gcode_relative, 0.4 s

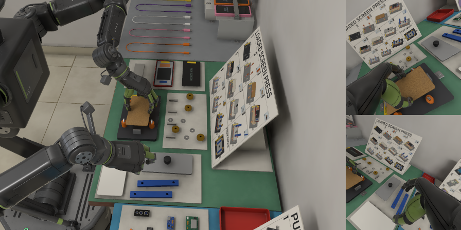R 467 -298 153, -7 33 -94, 98 20 0, 76, tips 15 2 124, 24 92 126, 6 92 126, -10 40 66, -21 39 59. L 451 -6 57, 0 -13 -99, -100 1 0, 58, tips 15 -9 125, 24 -80 125, 6 -82 125, -10 -42 58, -22 -41 52. Base. Camera 607 -860 934, -3 69 -73, 100 6 1

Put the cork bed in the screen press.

T2 G91 G1 X-0.3 Y-0.3 Z-8.1 A0.0 B0.0 C0.0 S43.0
